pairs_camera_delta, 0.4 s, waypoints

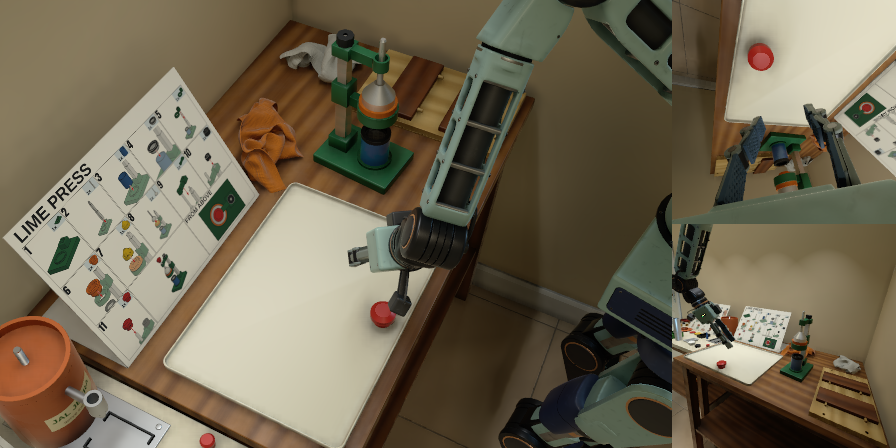R 69 51 1183, -18 12 98, -98 9 -20, 64. Base. Camera 1100, 1 -62 -78

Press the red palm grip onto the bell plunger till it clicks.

position x=+23 y=+76 z=+3 rotation rx=+5.5 ry=-7.4 rz=-14.9
